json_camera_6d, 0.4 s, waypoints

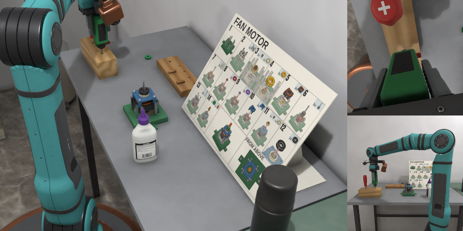R -250 -292 1523, 0 78 63, 88 -29 36, 51. Camera 889, 0 -78 -62
{"arm": {"position": [-0.250, -0.292, 1.523], "rotation": [-0.467, -0.553, 0.690, 0.884, -0.294, 0.364], "gripper": 0.051}}

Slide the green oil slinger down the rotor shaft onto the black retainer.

{"arm": {"position": [-0.246, -0.353, 1.476], "rotation": [-0.467, -0.552, 0.690, 0.884, -0.294, 0.364], "gripper": 0.051}}
